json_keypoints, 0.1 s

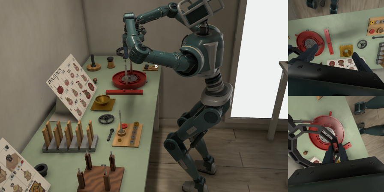R 480 19 249, -1 -1 -100, -100 -3 1, 19. L 399 231 330, 0 0 -100, 0 100 0, 110. Base. Camera -407 1638 973, 40 -77 -51, -90 -44 -4
{"right": {"points": [481.0, 19.8, 369.1, 499.6, 19.6, 248.9, 460.5, 18.6, 249.3]}, "left": {"points": [398.8, 230.7, 450.4, 399.0, 296.0, 330.6, 399.2, 166.0, 330.3]}, "base": [0.0, 0.0, 0.000]}

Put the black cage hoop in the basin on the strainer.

{"right": {"points": [476.9, 22.2, 368.1, 488.6, 22.6, 248.2, 468.6, 21.9, 248.0]}, "left": {"points": [398.4, 230.7, 450.6, 398.6, 296.0, 330.7, 398.9, 166.0, 330.4]}, "base": [-0.2, 0.1, 0.000]}
